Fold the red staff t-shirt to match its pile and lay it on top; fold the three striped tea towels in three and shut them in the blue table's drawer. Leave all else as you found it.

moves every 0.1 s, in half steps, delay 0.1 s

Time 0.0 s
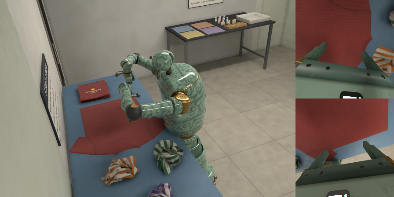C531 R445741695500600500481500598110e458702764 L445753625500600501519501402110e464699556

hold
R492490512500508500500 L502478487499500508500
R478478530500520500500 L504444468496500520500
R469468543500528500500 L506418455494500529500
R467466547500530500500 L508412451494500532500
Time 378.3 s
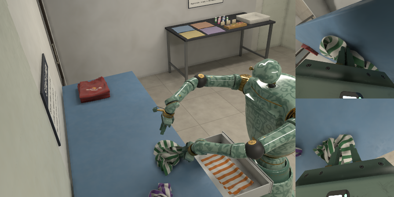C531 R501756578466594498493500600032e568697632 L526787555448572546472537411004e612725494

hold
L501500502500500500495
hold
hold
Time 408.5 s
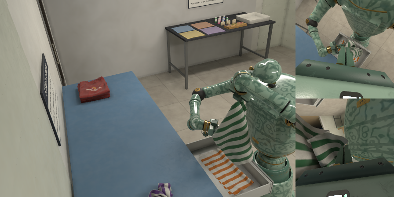C531 R604745560594513469531498595002e569730645 L604678535518580557568532434003e649666470

R474450522505526512500 L500496479491468481500
R474450522505524512500 L500494479491468481500e514488501
R474450522506524513500 L501494480493470480500e515488502
R474450522505526514500 L501494480493470480500
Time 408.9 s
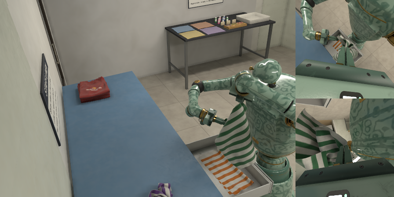C531 R598733565584524452550498586002e571719662 L603677530516581556587516453003e652664470

R473450524503526513500 L500496479490470479500
R473448524505524512500 L498496480491470481500
R474444522511524512500e517448538 L498502483498470489500
R476438521516524512500 L498508483503472497500
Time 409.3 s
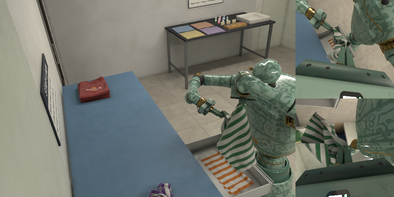C531 R593725569573533440564500577002e574714670 L603676526516582555595502470003e654663470

R477436523519522513500 L498510483506472500500
R476436524519522513500 L497510484506472500500
R476436524519524513500 L495510486506472500500
R476436524518524514500 L497510484506474500500
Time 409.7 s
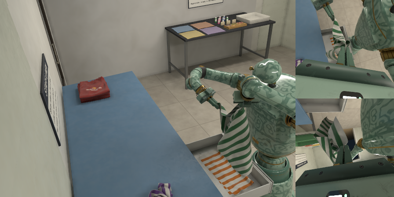C531 R588712574558547434576497565002e578702677 L602678523505580560600501491003e659666464

R477436525518522514500 L498510483506474500500
R477434525518522511500 L497512484504472502500
R477434525518524511500 L497512484504472502500e532512482
R477436525519524513500 L497510484506472500500e534512484
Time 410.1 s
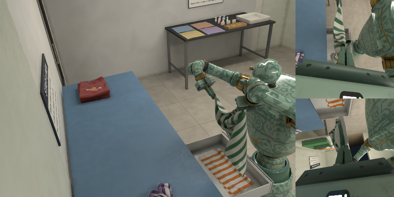C531 R581697580540562432587497548002e583689679 L601681519491577563599501513003e667671459

R477436525519522513500 L497508484506472500500
R479440524518520511500e519448491 L497510484506474500500
R485462516511514509500e517460495 L498506489503484500500
R495484507504506505500e507484499 Le503510495
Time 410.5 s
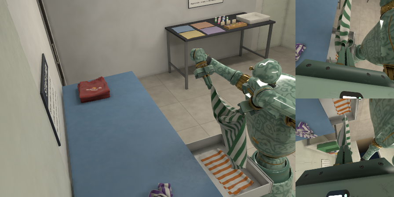C531 R576684585523573436594500534002e586679678 L600683516479574564595500532003e672674456

hold
hold
hold
hold
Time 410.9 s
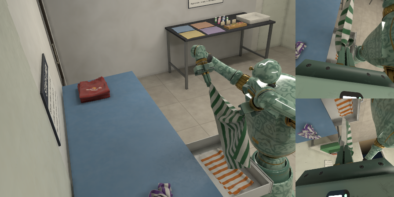C531 R576683585522574437595500533002e586679678 L600683515478574563595500533003e671674455

R503500500
L503500500
hold
hold
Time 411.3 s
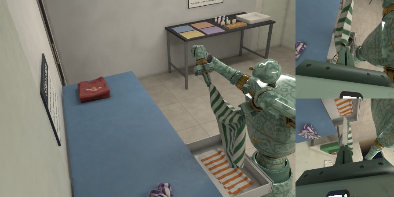C531 R576684585522574437594500533002e586679678 L600683515478574563595500532003e672674455

hold
hold
hold
hold
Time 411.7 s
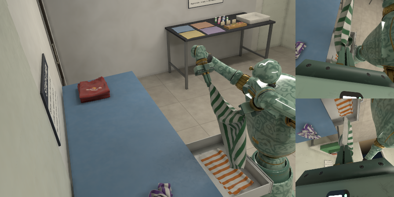C531 R576684585522574437594500533002e586679678 L600683515478574563595500532003e672675455

hold
hold
hold
hold
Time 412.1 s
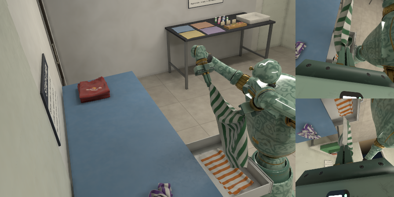C531 R576684585522574437594500533002e586679678 L600683515478574563595500532003e672675455

hold
hold
hold
hold
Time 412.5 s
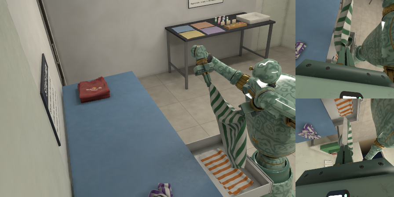C531 R576684585522574437594500533002e586679678 L600683515478574563595500532003e672675455

hold
hold
hold
hold
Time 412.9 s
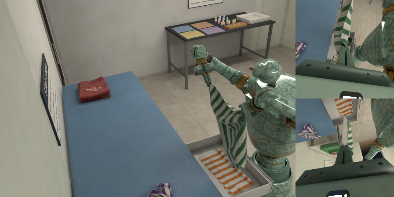C531 R576684585522574437594500533002e586679678 L600683515478574563595500532003e672675455

hold
hold
hold
hold
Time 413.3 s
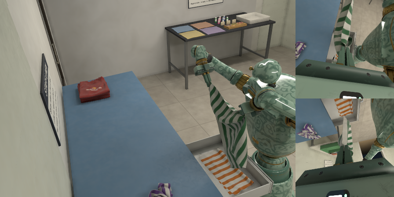C531 R576684585522574437594500533002e586679678 L600683515478574563595500532003e672675455

hold
hold
hold
hold
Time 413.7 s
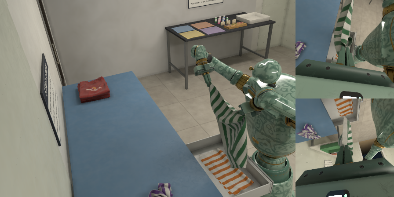C531 R576684585522574437594500533002e586679678 L600683515478574563595500532003e672675455

hold
hold
hold
hold
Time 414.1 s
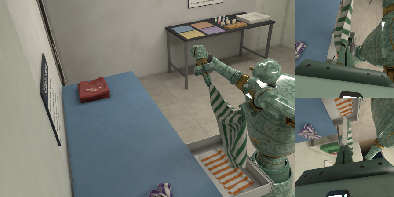C531 R576684585522574437594500533002e586679678 L600683515478574563595500532003e672675455

hold
hold
hold
hold
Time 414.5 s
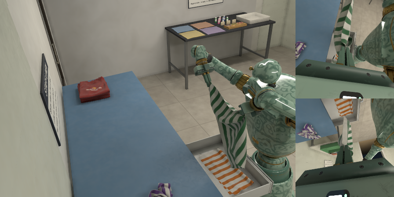C531 R576684585522574437594500533002e586679678 L600683515478574563595500532003e672675455

hold
hold
hold
hold
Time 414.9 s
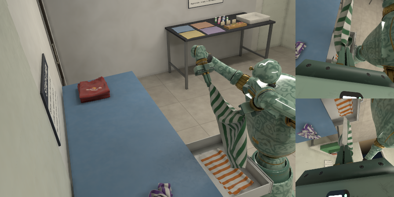C531 R576684585522574437594500533002e586679678 L600683515478574563595500532003e672675455

hold
R508466488493500498500 L499522508512500505500
R513432475489500496500 L500544516524500509500
R516416470486500493500 L502554514530500511500
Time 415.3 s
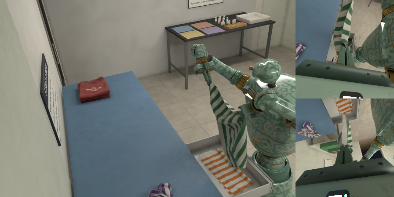C531 R577679584523572434594500533002e586678677 L600687517477570567595500532003e672676454

R516414470485500495500 L501554513530498511500
R516416473485502495500 L499554517530498511500
R514422474485502495500 L497554521530500511500
R515446471489500496500e503478476 L493556535530500511500
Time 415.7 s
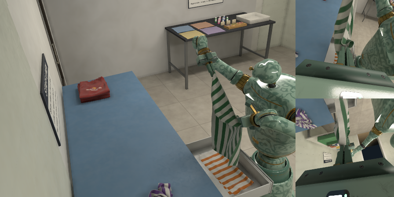C531 R580661578525564427595500532002e586672670 L600698520472552581594500533003e677690448

R513472473493500498500e503482482 L488556550528500510500
R513484475 L485556559526500509500
R513488475496500498500 L485558561526500509500
R513488473494500500500 L483558560528500510500e469536498
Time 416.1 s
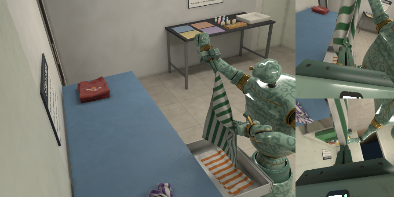C531 R583655571526560425595500532002e586668665 L596712532469530590595500532003e675701446

R513488473 L485558559528500510500
R514486474496500498500 L485558561526500509500
R513486478 L486554557525498507500
R507490486496500498500 L491536535515498505500
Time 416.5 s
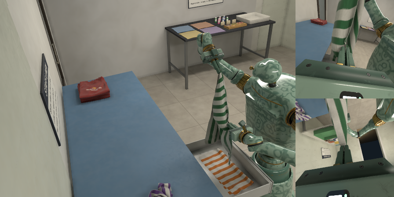C531 R585653566527559423595500533002e586666662 L593722543468512594595500532003e669709446

hold
L501506502500500500500
hold
hold
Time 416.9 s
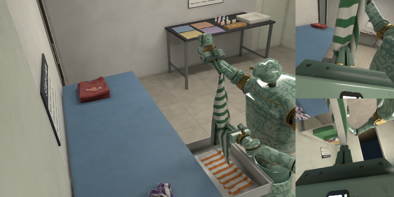C531 R586653564527558423595499533002e585666660 L592725546467506594594500533003e665716447

hold
hold
hold
hold
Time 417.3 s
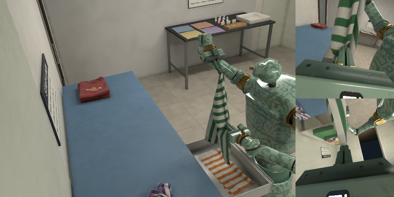C531 R586653564527558423595500533002e585666661 L592725546467506594594500533003e665716447

hold
hold
hold
hold
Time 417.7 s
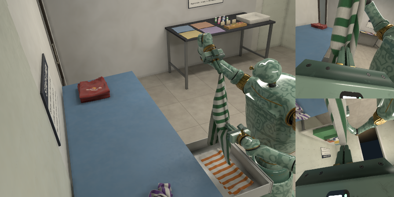C531 R586653564527558423595500533002e585666661 L592725546467506594594500533003e665716447

hold
hold
hold
hold
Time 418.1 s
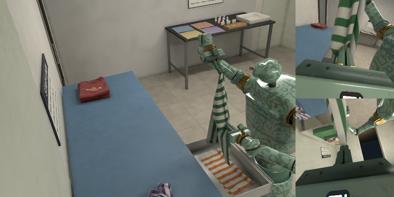C531 R586653564527558423595500533002e585666661 L592725546467506594594500533003e665716447

hold
hold
hold
hold
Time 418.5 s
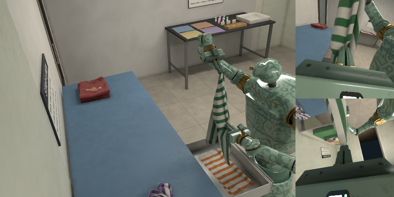C531 R586653564527558423595500533002e585666661 L592725546467506594594500533003e665716447

hold
hold
hold
hold
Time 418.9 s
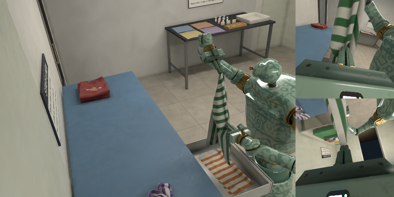C531 R586653564527558423595500533002e585666661 L592725546467506594594500533003e665716447

hold
hold
hold
hold
hold
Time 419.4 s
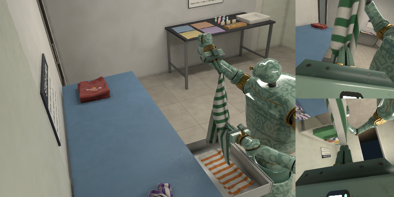C531 R586653564527558423595500533002e585666661 L592725546467506594594500533003e665716447

hold
hold
hold
hold
